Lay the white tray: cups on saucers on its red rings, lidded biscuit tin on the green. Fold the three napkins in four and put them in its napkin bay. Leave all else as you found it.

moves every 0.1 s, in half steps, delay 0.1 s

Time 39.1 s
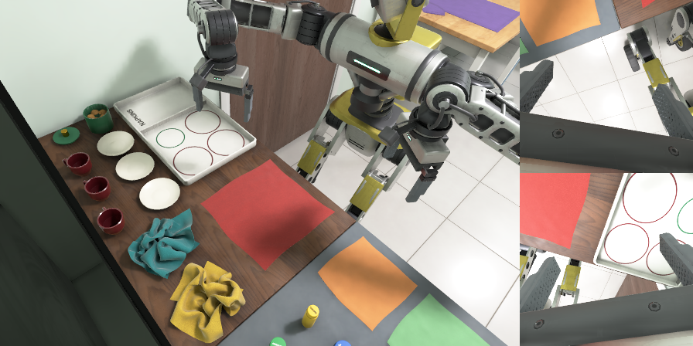C550 R486637412500600500403500526110e469602479 L582634365500600500485500599110e645604340

B503500514
R498500504 L497500502
L498500501
hold
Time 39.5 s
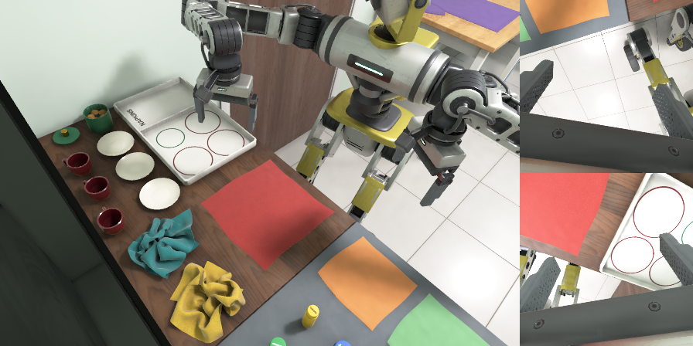C550 R488637405500600500402500521110e468602472 L586634364500600500479500598110e650604342

hold
hold
B505500500
B517500500
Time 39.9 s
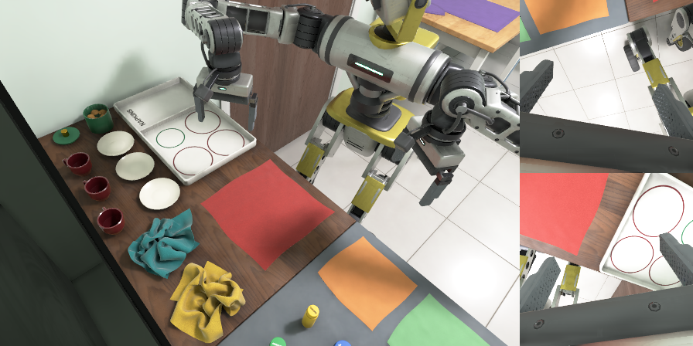C550 R488637406500600500402500521110e468602472 L586634364500600500480500598110e650604342

B530500500
B535500500
B528500500
hold
